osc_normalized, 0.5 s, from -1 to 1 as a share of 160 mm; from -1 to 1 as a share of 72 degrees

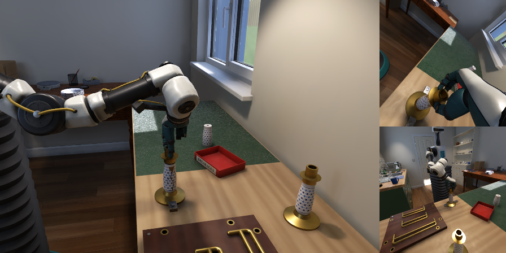R 546 -367 167, 0 0 -100, 32 95 0, 28, tips 16 26 124, 24 69 125, 6 68 126, -10 43 56, -22 42 51. Base. Camera 243 -1007 526, 47 80 -37, 87 -49 2

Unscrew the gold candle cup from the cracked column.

[-0.009, 0.008, 0.004, 0.001, 0.004, -0.750, 0.34, 0.000, 0.000, 0.000, 0.000, 0.000, 0.000, -0.001, 0.006, 0.000, 0.003, -0.011, 0.023, 0.001, -0.009, 0.018, 0.000, 0.000, 0.000]
